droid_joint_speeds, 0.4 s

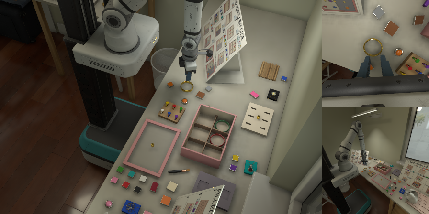R joints -7 37 142 3 2 -26, 372 39 97, -1 0 -100, 50 -87 0, 24. Torso joints 581. Base. Camera 677 -993 1279, -24 55 -80, 92 39 0

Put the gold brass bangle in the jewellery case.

[-0.01, 0.07, -0.03, -0.04, -0.04, 0.03, 0.79, 0.000, 0.000, 0.000, 0.000]
